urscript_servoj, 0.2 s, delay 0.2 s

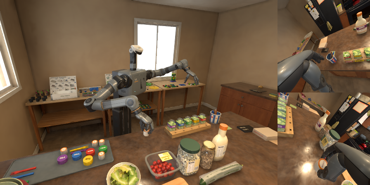R joints -21 60 15 136 54 -69 20, 451 -372 172, 0 0 -100, 99 14 0, 33, tips 16 22 124, 26 72 124, 6 71 124, -13 42 57. L joints 4 86 19 123 79 -80 34, 514 382 359, 1 -1 -100, -100 0 -1, 96, tips 17 13 122, 29 -106 123, 6 -107 125, -18 -107 121. Torso joints 781. Base. Camera 856 -1038 701, -55 77 -32, 81 58 1
servoj([-0.3650, 1.0523, 0.2697, 2.3657, 0.9416, -1.2064, 0.3470]) # right
rq_move(168) # right
set_thumb([0.016, 0.022, 0.124]) # right
set_index([0.026, 0.072, 0.124]) # right
set_middle([0.006, 0.071, 0.124]) # right
set_ring([-0.013, 0.042, 0.057]) # right
servoj([0.0712, 1.5026, 0.3234, 2.1554, 1.3725, -1.3884, 0.5929]) # left
rq_move(0) # left
set_thumb([0.017, 0.013, 0.122]) # left
set_index([0.029, -0.106, 0.123]) # left
set_middle([0.006, -0.107, 0.125]) # left
set_ring([-0.018, -0.107, 0.121]) # left
set_torso([0.781])
set_base([0.000, 0.000, 0.0000])

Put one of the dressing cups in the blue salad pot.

servoj([0.0288, 1.1154, -0.1401, 2.3606, 0.9355, -1.2056, 0.3894]) # right
rq_move(207) # right
set_thumb([0.017, 0.032, 0.122]) # right
set_index([0.026, 0.066, 0.123]) # right
set_middle([0.006, 0.067, 0.123]) # right
servoj([0.0718, 1.5027, 0.3229, 2.1542, 1.3734, -1.3881, 0.5922]) # left
